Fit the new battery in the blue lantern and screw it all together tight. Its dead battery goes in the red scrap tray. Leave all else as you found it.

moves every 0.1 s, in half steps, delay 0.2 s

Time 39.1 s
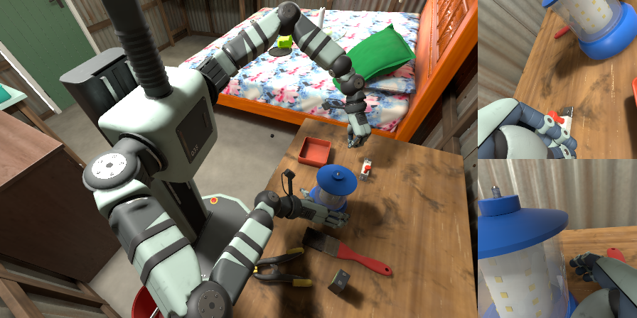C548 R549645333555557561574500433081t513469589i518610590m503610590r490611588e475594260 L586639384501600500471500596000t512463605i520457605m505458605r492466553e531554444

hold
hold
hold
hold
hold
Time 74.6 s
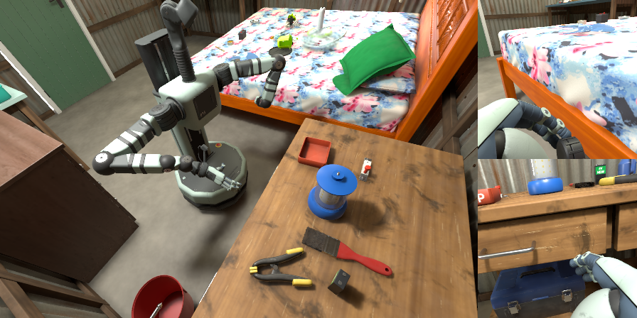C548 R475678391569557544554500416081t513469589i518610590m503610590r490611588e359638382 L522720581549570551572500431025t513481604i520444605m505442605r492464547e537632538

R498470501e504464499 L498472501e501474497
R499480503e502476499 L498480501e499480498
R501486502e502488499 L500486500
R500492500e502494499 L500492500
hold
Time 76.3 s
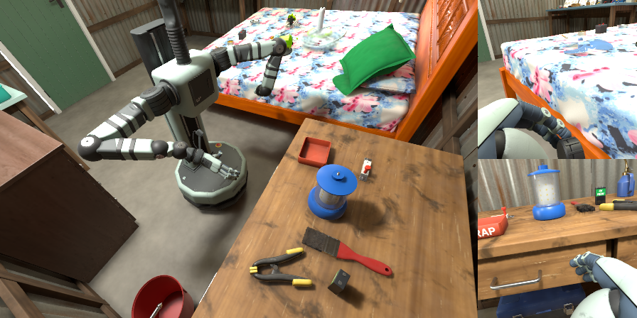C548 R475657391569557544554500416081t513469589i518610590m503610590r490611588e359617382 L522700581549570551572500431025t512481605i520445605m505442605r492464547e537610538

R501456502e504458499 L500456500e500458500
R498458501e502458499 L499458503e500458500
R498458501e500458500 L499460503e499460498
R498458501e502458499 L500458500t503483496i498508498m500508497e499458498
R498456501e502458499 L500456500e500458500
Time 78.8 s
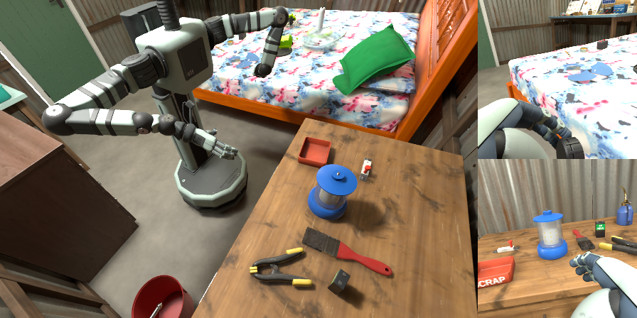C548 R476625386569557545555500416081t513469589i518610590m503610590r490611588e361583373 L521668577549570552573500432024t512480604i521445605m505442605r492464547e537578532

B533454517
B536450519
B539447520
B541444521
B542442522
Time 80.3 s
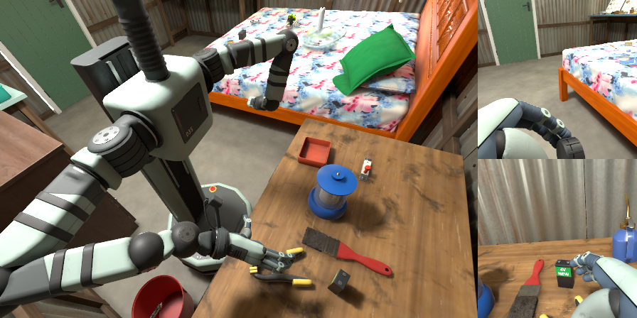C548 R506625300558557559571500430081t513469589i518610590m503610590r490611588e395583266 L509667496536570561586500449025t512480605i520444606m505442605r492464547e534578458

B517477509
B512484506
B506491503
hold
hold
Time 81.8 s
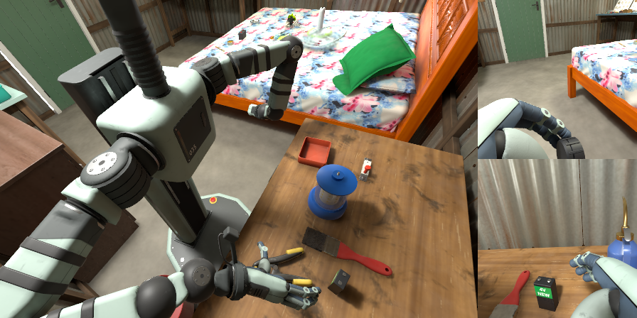C548 R514625287555557561574500433081t513469589i518610590m503610590r490611588e406583246 L510667482535571561587500450025t512480605i520444606m505442605r492464547e535577444

R555520591 L600462506488560513500t502481495
R558518594 L612458497487570516500t502479494i499510497m500510496
R557522592e643514524 L618454484486578520500t503477493i499511497m499512496
R555526586498502501500e631526537 L615454471489582523500
R549532576e609532541 L609456456493586526500
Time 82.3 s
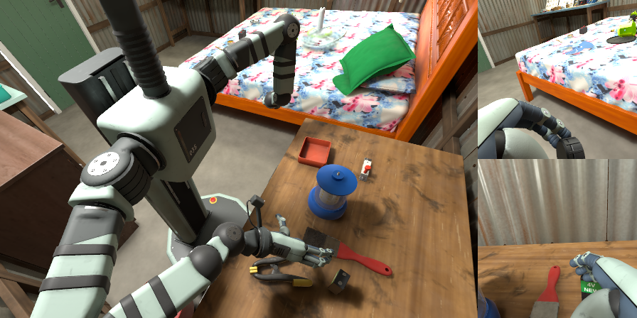C548 R528630307555557561574500433081t513469589i518610590m503610590r490611588e438583243 L534659482550580533555500417025t512480605i520444606m505442605r492464547e530560448

R546538562e589532544 L603458445497590527500t501484496i498507498m500508497
R539540549e568532541 L594458436501594527500t501482495i498508498m501509497
R531536538e551526535 L583460429505594526500t501479494i498509497m501510496
R516522522 L571466425509594524500t502477493i498510497m500511496
L562470424513594523500
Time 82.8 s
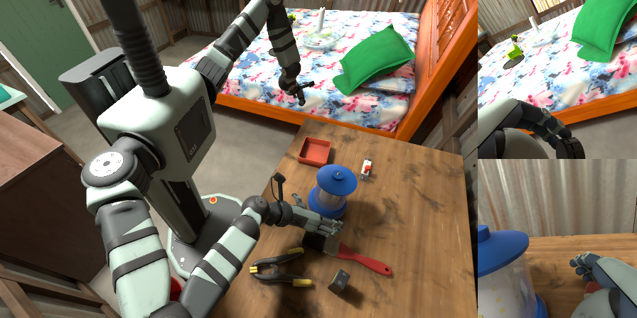C548 R542639326555558560574500432081t513469589i518610590m503610590r490611588e466590253 L563648469539592492480500402024t513480605i520445605m504442605r492464547e517541454

L553472425516594522500
L547474425521592518500
L541480425524592513500
L540484428524594508500t501481494i499509497m501510496
L536488429525594504500t501483495i499508498m501509497
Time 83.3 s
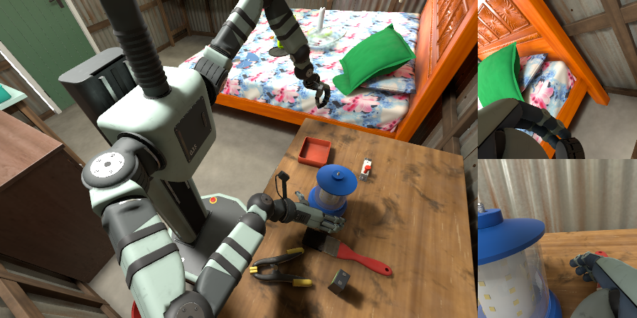C548 R544642329555558560574500432081t513469589i518610590m503610590r490611588e469592256 L579640449508599487414500450024t513480605i520445605m504442605r492464547e513535450

L532490431526592501500
L530494431526592495500t501480494m500510496
L530498430524592491500t501478493i499510497m500511496
L527502428522592485500t501477493
L523506428521592482500
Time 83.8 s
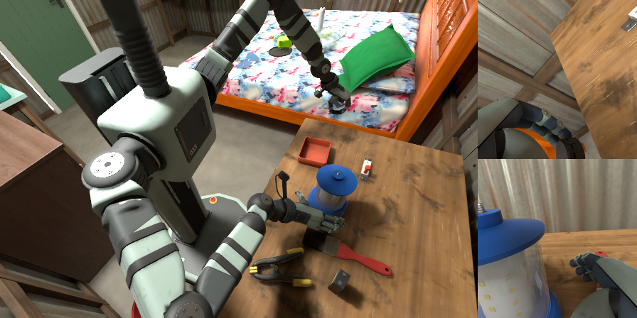C548 R544642329555558560574500432081t513469589i518610590m503610590r490611588e469592256 L587638432501600506403500523024t513480605i520445606m505442605r492464547e519535442

L517510425518592479500i498510497
L512514423513592476500
L504518424508592476500
L494522426505590473500
L485524431501584474500t503478493m499512495
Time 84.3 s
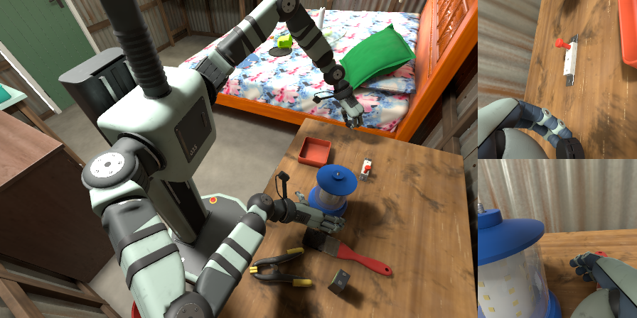C548 R544642329555558560574500432081t513469589i518610590m503610590r490611588e469592256 L595640411530594513461500592024t512480604i521445605m505442605r492464547e527542435

L479526437497578475500
L479522454496562482500
L481516471495544487500
L488506485497524492500t502481494i498508497m500510496
Lt501483495i498507498m501509497
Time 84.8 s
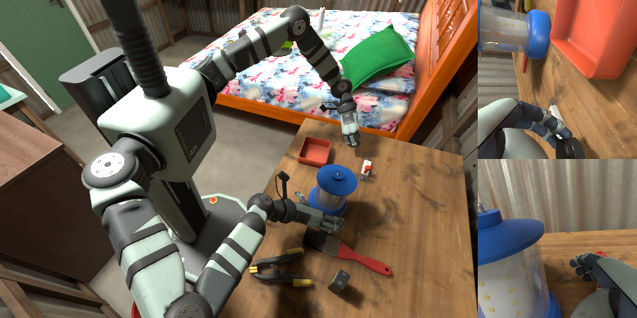C548 R544642329555558560574500432081t513469589i518610590m503610590r490611588e469592256 L592646393550585483532500595024t513480604i521445605m504442605r492464547e534555431

Lt501484496
Lm500508497
hold
hold
R499500498 L496498500
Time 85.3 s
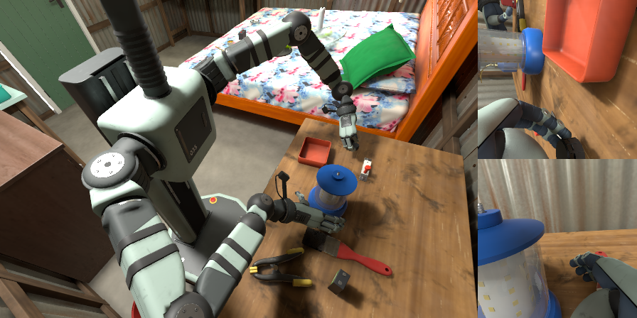C548 R544642329555558560574500432081t513469589i518610590m503610590r490611588e469592256 L591647391550583477542500591024t513480604i520445605m505442605r492464547e535557430

L496496500
hold
hold
hold
L498516501502500506500
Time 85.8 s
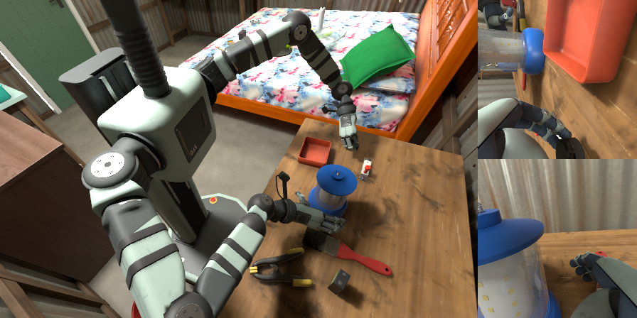C548 R544642328555558560574500432081t513469589i518610590m503610590r490611588e469592256 L591647391550583477542500591024t513480605i520445605m504442605r492464547e535557430

L498530501504500511500
L499530498503500509500
L499520498
L497508499503500501500
R496498500 L496502501
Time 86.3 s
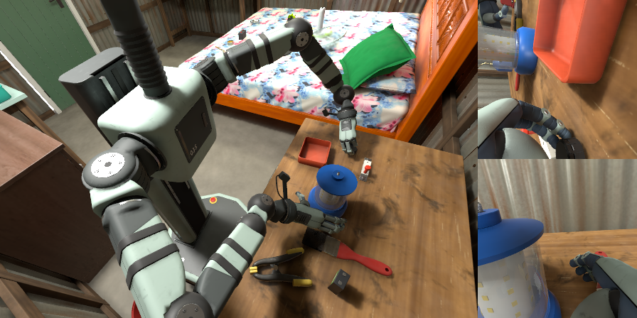C548 R544642328555558560574500432081t513469589i518610590m503610590r490611588e469592256 L591653391545587479542501591024t513480605i520445605m504442605r492464547e537561430

Lt501481495i499508498m501509497
Lt501480494m501510496
Lt501484496i499507498m500508497
L498502501500498500500t500495499i500502499m499503499
L498502501500496500500t500501500i500499500m499500500
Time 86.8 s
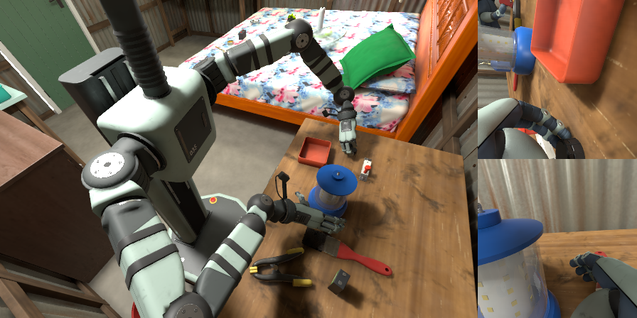C548 R544642328555558560574500432081t513469589i518610590m503610590r490611588e469592256 L591653391545587479542500591024t512480605i520445605m506442605r492464547e537562429

L498502501500496500500m500499500
Lt501500500i500498500m500499500
Lt501500500m500498500
Lt501502500i500495501m500497500
Lt500505500i500489501m500493500r500501502
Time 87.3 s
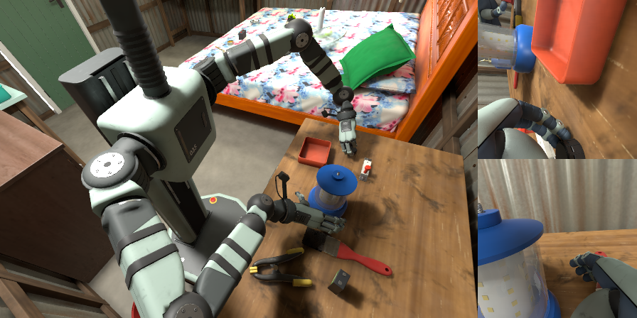C548 R544642328555558560574500432081t513469589i518610590m503610590r490611588e469592256 L591653391545587480540501592028t512483605i520445605m504441605r492464547e537561429

L497496499t500506500i500485501m500493500r500501504
L495470498501496502500t500504500i501484500m501495500r500501504
L492440490501492504500i501489499r500501505
L478412468503480509500i500500499r500501505e470414483
L462402442506470517500i500505500e456396467
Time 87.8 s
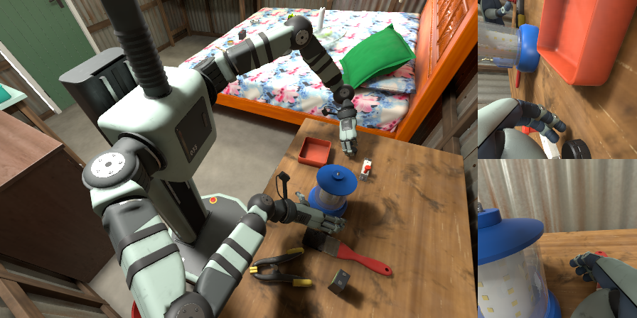C548 R544642328555558560574500432081t513469589i518610590m503610590r490611588e469592256 L590650391545587481538501592045t513489605i520429605m505433605r492465550e536559429

L450404422508464521500t500499500
L444412412506462521500r500500501
L440420407503462520500
L438426406501462521500
L435432405500462523500
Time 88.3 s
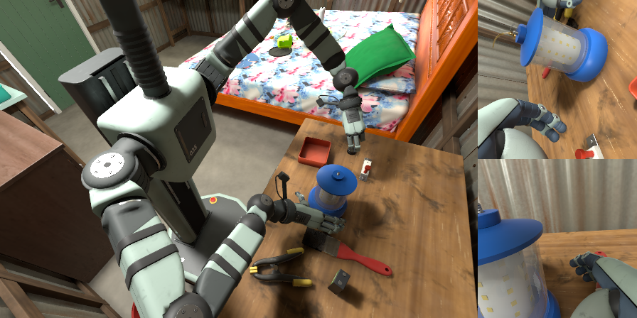C548 R544642328555558560574500432081t513469589i518610590m503610590r490611588e469592256 L579626373533594496510500600043t513488605i520433605m505433605r492466555e524534420

L436438402498460524500
L436444400496458523500
L437454404494458524500
L448474421491460522500
L462494442490464519500
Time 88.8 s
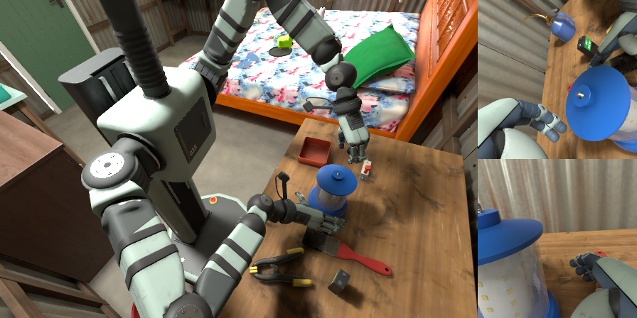C548 R544642328555558560574500432081t513469589i518610590m503610590r490611588e469592256 L561610348512599503474500597043t513488605i520433605m505433605r492466555e508520406

L478502470493478511500
L493502492498492505500
hold
hold
hold
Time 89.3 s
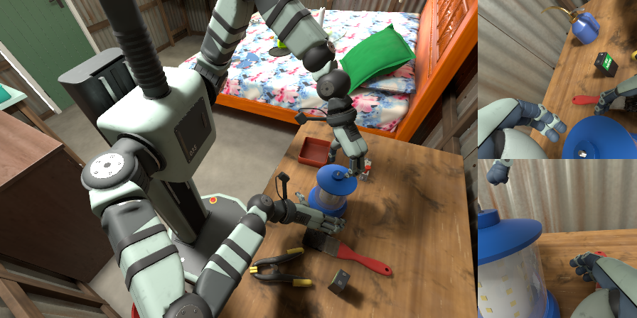C548 R544642328555558560574500432081t513469589i518610590m503610590r490611588e469592256 L554609337500600500455500589043t513488605i520433605m505433605r492466555e503518400

L498498501
L498506501
L497522499
L497534499
L499538496
L497528499
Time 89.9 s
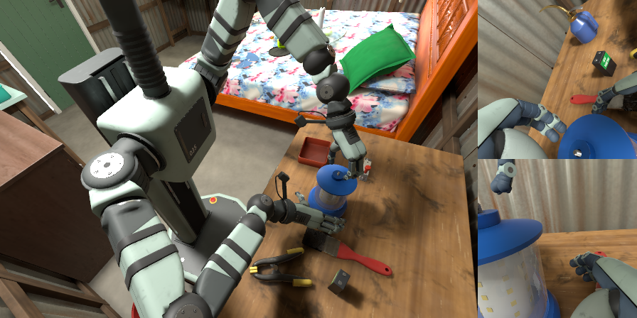C548 R544642328555558560574500432081t513469589i518610590m503610590r490611588e469592256 L554612337500600500455500589043t513488605i520433605m505433605r492466555e504519399

L497512499
L498502501
hold
hold
hold
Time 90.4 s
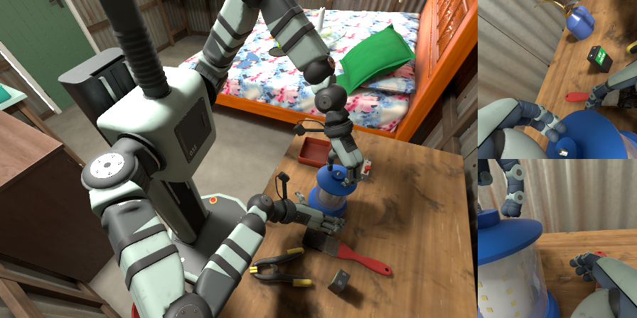C548 R544642328555558560574500432081t513469589i518610590m503610590r490611588e469592256 L554617336500600500455500589043t513488605i520433605m505433605r492466555e507521397

L499498503
hold
L499498503
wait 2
Lt500497500i500503500m500503500
Lt500495500i500505500m500505500
Lm500505500
Lt500495500i500504500m500505500
Lt500495500i500504500m500505500
Lt500495500i500504500m500505500
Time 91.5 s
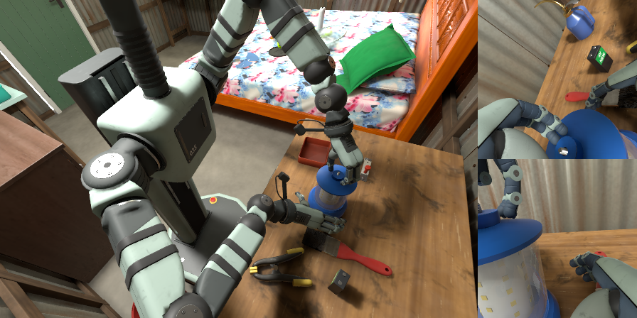C548 R544642328555558560574500432081t513469589i518610590m503610590r490611588e469592256 L554617336500600500455500589035t513484605i520437605m505437605r492466555e507521397

Lt500495500i500504500m500505500
Lt499500500i500504500m500501500
Li500504500
Lt500493499i500501500m500503499
Lt501485496i499503499m500506498r500500498
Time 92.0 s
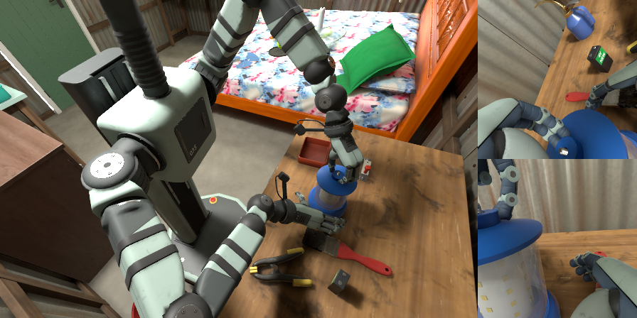C548 R544642328555558560574500432081t513469589i518610590m503610590r490611588e469592256 L554617336500600500455500589026t513481605i520443605m505442606r492466555e507521397

Lt502478494i499506498m499509497
L499490503i499508498m499510497r500500497
L499472503i499509498m500511496
L498450501t501484495i499507498m500509497r500500498
L498430501t501486496m500508497r500500498
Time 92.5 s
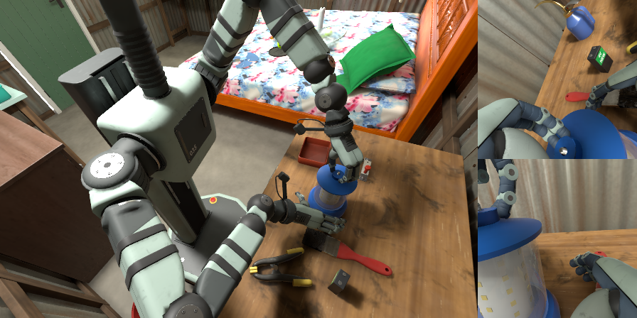C548 R544642328555558560574500432081t513469589i518610590m503610590r490611588e469592256 L554616336500600500455500589023t513478605i520443605m505442606r492466553e507521397

L498412501i499506498r500500498
L498396501r500500498
L507388502500498500500t501483495i499507498m500509497r500500498
L522386501500496500500t501481494i499508498m500510496r500499498
L551410498500492500500
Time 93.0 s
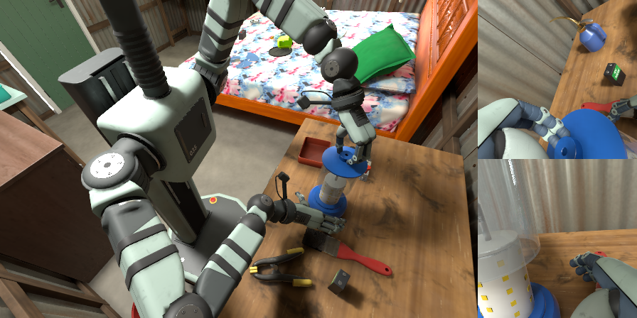C548 R544642328555558560574500432081t513469589i518610590m503610590r490611588e469592256 L554594336500600500455500589023t513479605i520443605m505443605r492466550e498515402

L584452497500490500500r500499499
L601506497500488500500r500499499
L597552498500490500500
L578584499500492500500
L557602498499492498500
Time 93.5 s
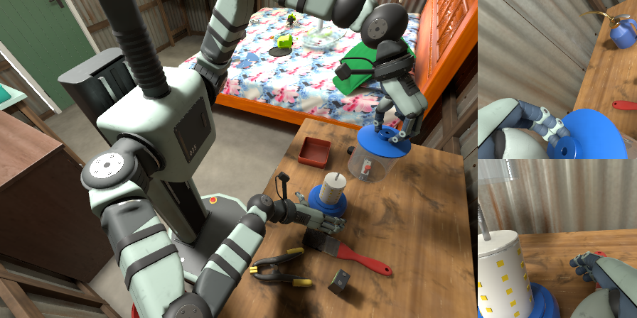C548 R544642328555558560574500432081t513469589i518610590m503610590r490611588e469592256 L573582335500600500448500585023t513478605i520443605m506443605r492465548e503518402

L539610501499494498500
L528616500499496498500
L518612502499496498500
L509604501
L503580501
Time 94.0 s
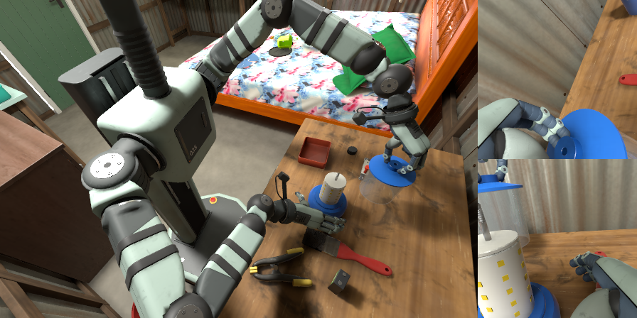C548 R544642328555558560574500432081t513469589i518610590m503610590r490611588e469592256 L586611335500600500443500582023t513478605i520443605m506443605r492464547e519532395

L498554501
L496528501
L496510501
hold
hold
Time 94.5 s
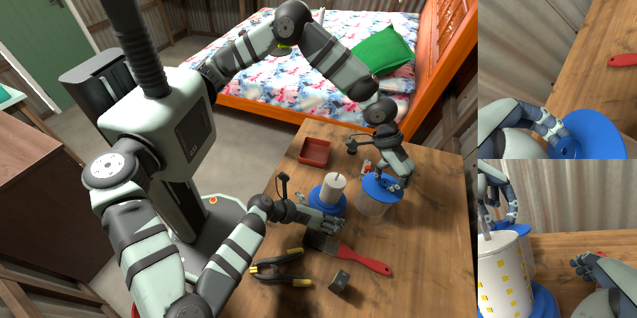C548 R544642328555558560574500432081t513469589i518610590m503610590r490611588e469592256 L587627334500600500443500582023t513478605i520443605m506443605r492464547e525541392

hold
Le512508515
Le519512529
Le522516532
L496500501e520518531
Lt501483495i499507498m499509497e519520529
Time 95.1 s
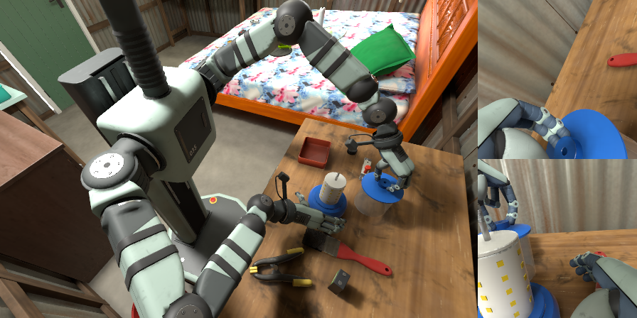C548 R544642328555558560574500432081t513469589i518610590m503610590r490611588e469592256 L587627334500600500442500582023t513478605i520443605m506443605r492464547e526542395

R513510517 Lt500492498i500503499m500504499
R532522535 L498500501500496500500t500501500i500499500m501500500
R541532547 Lm500499500
R539536548 Li500499500m500499500
R527526533 Lt501500500i500499500m500499500
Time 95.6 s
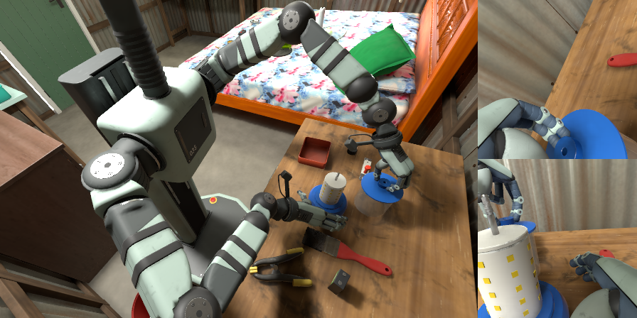C548 R547645332555558560574500432081t513469589i518610590m503610590r490611588e473594259 L587627334501600500441500581025t513480605i520443605m506442605r492464547e529544401

R509512514 Lt500501500i500498500m500498500
L496480501500504500500t500506500i500494500m500494500r500500501
L496452500500508500500t500510499i500491500m500489500r500501504
R498498501 L487434500500530500500t500511499i500489500m500489500
Rt499501500 L473436501501560502500t500510500i500488500m500490500r500501505
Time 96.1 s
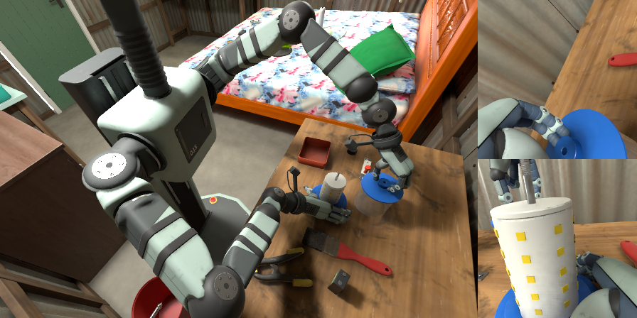C548 R553650338555558560574500432081t513468589i518610590m503610590r490611588e480597266 L587627335500600500441500581028t513481605i520441605m506440605r492464547e529543401

L461448504501578502500t499510500i500488500m500490500r500501504
L453464505498584501500t500508500r500501504
L446476503498586501500t500505500i500497500
L444482504501588502500
L441488502501588502500
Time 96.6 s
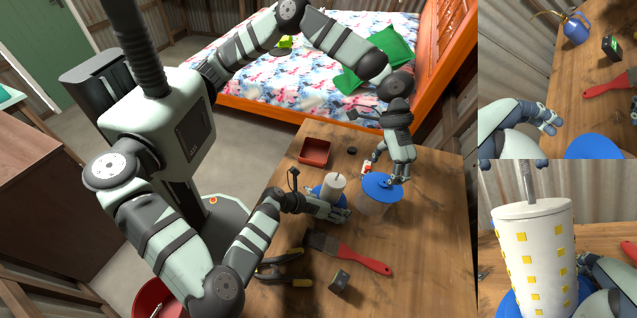C548 R553650338555558560574500432081t513469588i518610590m503610590r490611588e480597266 L581613335500600500483500598060t513496604i520423605m506424605r492466554e528540406

L441492502501586502500
L441496502501586502500
L441498502501586502500
Rt499500501 L446500503501584502500
L452502503501580502500e504530458
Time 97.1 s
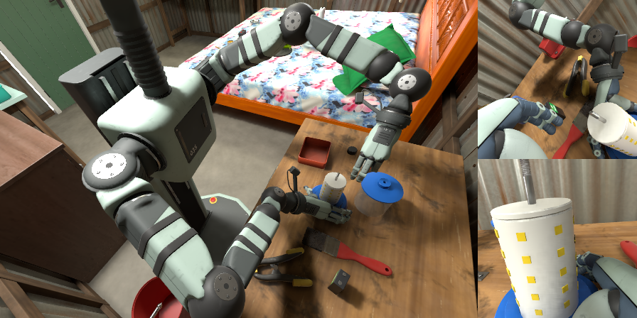C548 R553650338555558560574500432081t513469588i518610590m503610590r490611588e480597266 L565609336501600500565500576066t513500604i520422605m506422605r492466555e531546401

Re498506501 L465502502501570502500
L475500501501554502500
L485500501500534500500
Rt499500500
hold
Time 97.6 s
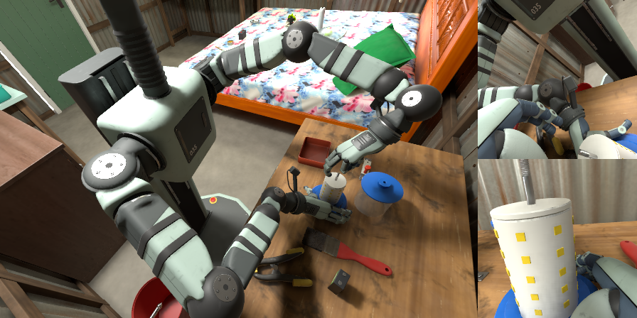C548 R553650338555558560574500432081t512469589i518610590m503610590r490611588e480598266 L554610336500600500598500520066t513500604i520422605m506422605r492466555e531553392

hold
Rt498501500 L499528503
L499558503
Rt500500499 L499572503
Rt501500499 L499566503
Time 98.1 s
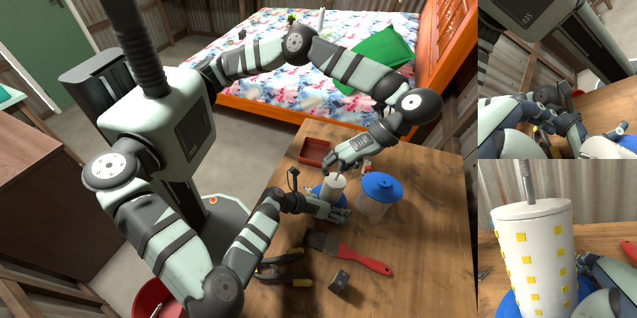C548 R553650338555558560574500432081t511469589i518610590m503610590r490611588e480598266 L554612336501600500599500514066t513500604i520422605m506422605r492466555e531554390

L498542501
Rt501500500 L498514501
hold
Rt501500500
Rt501500500
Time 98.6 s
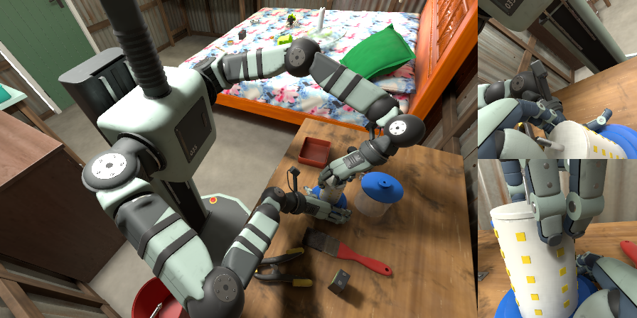C548 R553650338555558560574500432081t513469588i518610590m503610590r490611588e480598266 L554625336500600500599500514066t513500604i520422605m506422605r492466555e532560388

Rt500500501
Ri500497503m500497503r500496503 Lt500496500i500504500m499504500
Ri500493506m500493506r500493506 Lt500494500i500506500m499505500
Ri500490508m500490508r500490508 Li500506500m500505500
Ri500489508m500489508r500489508 Lt500495500i500506500m500505500
Ri500489507m500489508r500488507 Lt500495500i500506500m500505500
Ri500489507m500500499r500488506 Lt500495500i500501500m500505500
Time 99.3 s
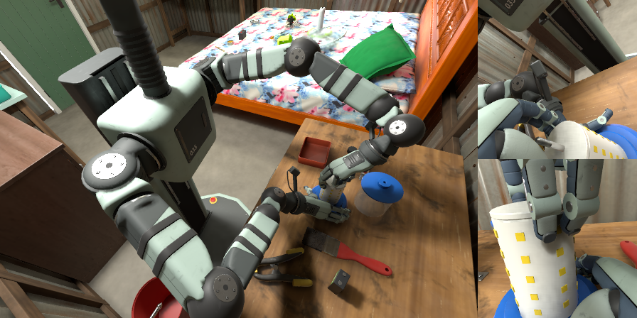C548 R553650338555558560574500432081t513469589i518604595m503604596r490604594e480598266 L554625336500600500599500514056t513495604i520427605m505426605r492466555e532559388

Rt499505503i500497501m500499499r500498501 Lt499500500m500502500
Rt499514509i499492502m500497499r500497501 Lt500487499i499507500m500505499r500500499
Rt499524513i499486503m500491502r500495502 Lt501474496i498514499m500511498r500500498
R498502505t498524511i499483504m500490502r500493502 Lt502465492i498519498m500517496r500500497
Rt498521508i499478506m500485504r501492502 L497500503500490500500
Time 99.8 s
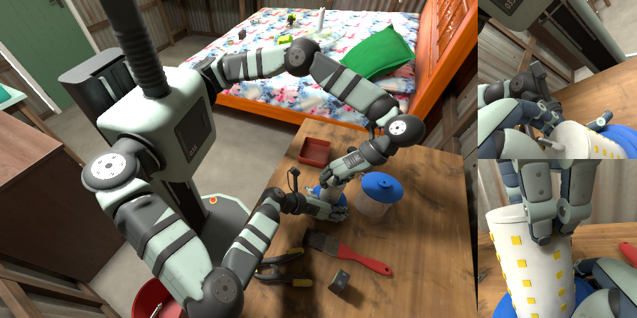C548 R554650338556558560573500432081t514472592i518596600m503599599r490597599e479598266 L554625336500600500599500514051t513492604i520428605m505430605r492466555e532559388

R497504503t497522508i499478506m500485505r501492502 L497504503500474500500t503465491i498521497m500518496r500500498
R497504503t496522507r501494502 L499504503500448500500i498520497r500500498
R495504504500498500500t495524507i499479505m501486504 L498504501499418498500r500500498
L498504501499398498500t509465490i497518497m498518495r500500498
L500504500499390498500t511464490r500500498
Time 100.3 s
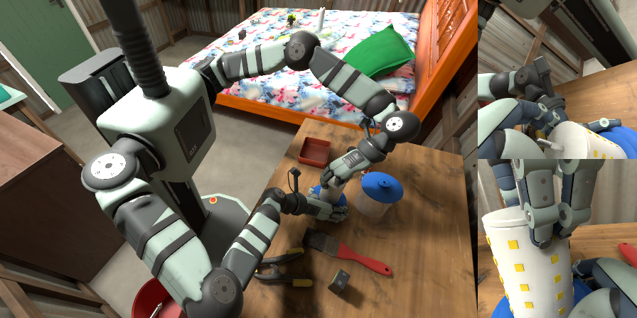C548 R554649337556558560573500432081t516479598i518592602m503595602r489594599e479597266 L554625336500600500596500526048t509491604i521431605m506431605r492466552e532555392

Rt494524507r501494502 L500504500499390498500
L496502501499390498500t508464490m499516496r500499498e469442543
Rt493523506 L496502501500390500500
L496502501500392500500
L496502501501392497500
